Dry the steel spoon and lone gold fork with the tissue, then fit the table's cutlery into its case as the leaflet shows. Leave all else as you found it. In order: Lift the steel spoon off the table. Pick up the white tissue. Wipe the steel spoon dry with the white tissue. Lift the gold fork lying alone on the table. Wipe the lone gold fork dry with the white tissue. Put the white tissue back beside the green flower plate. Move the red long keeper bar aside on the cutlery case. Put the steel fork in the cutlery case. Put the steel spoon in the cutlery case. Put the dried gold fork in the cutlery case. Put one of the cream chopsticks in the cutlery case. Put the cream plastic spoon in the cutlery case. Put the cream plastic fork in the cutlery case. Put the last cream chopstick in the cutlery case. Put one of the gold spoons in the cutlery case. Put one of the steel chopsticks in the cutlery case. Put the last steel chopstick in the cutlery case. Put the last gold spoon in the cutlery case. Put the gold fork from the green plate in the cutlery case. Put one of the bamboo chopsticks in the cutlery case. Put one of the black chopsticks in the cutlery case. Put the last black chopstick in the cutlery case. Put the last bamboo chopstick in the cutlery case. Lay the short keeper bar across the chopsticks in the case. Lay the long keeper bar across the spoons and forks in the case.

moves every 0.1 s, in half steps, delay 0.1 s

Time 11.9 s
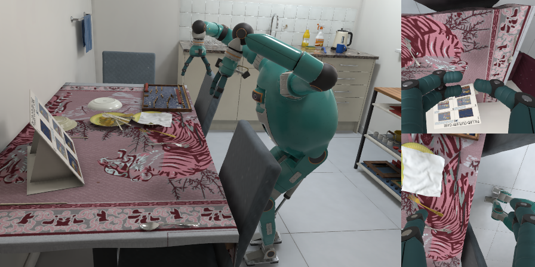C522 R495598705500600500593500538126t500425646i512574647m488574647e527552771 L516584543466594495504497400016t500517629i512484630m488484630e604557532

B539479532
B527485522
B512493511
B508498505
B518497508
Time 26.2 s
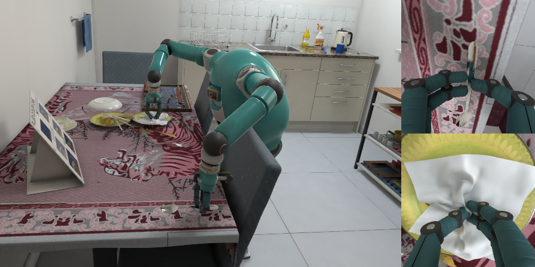C522 R445663701499600500595501530000t500494646i512505648m488503648e457577769 L511658481487599505517507402003t500512630i512491631m488493630e564573531

hold
hold
hold
R500492500
R499482502
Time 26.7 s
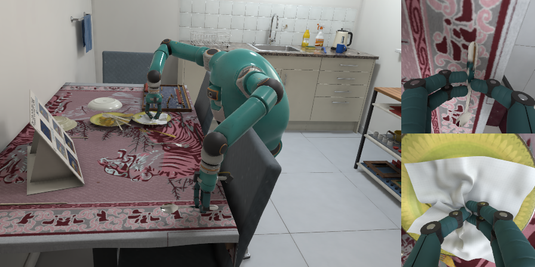C522 R445663701500600500595500530000t500494646i512505647m488503648e457577769 L511658481487599505517507402003t500512630i512491631m488493630e564573531

R499464502
R500448500
R498428499
R500414500
R500402500
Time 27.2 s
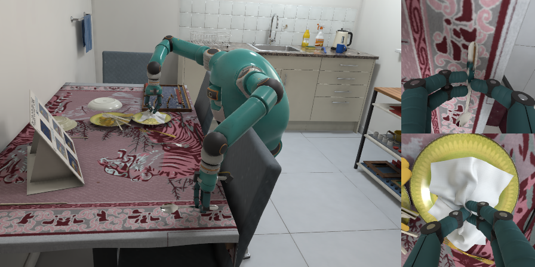C522 R445647702499600500595501530000t500494646i512505647m488503648e460570772 L511658481487599505517508402003t500512630i512491631m488493630e564573531

R500402500
R498436499e510468503
R498476499e502484497
R500498500
hold
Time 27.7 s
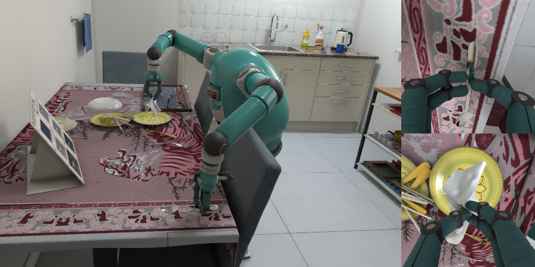C522 R445633701499600500595501530000t500494646i512505647m488503648e463564773 L511658481487599505517508402003t500512630i512491631m488493630e564572531

hold
hold
hold
E495497
E475488
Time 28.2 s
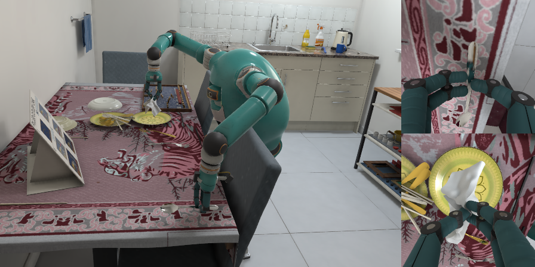C522 R445633702500600500595500530000t500494646i512505647m488503648e462564773 L511658481487599505517507402003t500512630i512491631m488493630e564573531

E447474
E426464
E426464
E447474
hold
